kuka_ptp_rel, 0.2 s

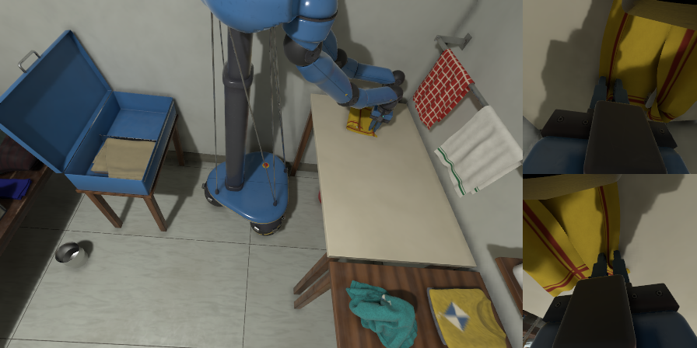R joints -27 43 41 0 -83 -44, 599 54 293, 1 0 -100, 95 -31 0, 15. L joints -3 38 50 0 -88 -105, 646 181 293, 0 0 -100, -95 32 -1, 16. Torso joints 666. Base. Camera -56 -966 1215, 6 58 -81, 99 3 10

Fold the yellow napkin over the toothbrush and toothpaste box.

R: PTP_REL {A1 0.03, A2 0.73, A3 -1.40, A4 0.11, A5 0.11, A6 -0.03}
R: GRIP(11.6)
L: PTP_REL {A1 -0.10, A2 0.33, A3 -0.61, A4 -0.25, A5 -0.08, A6 0.10}
L: GRIP(13.0)
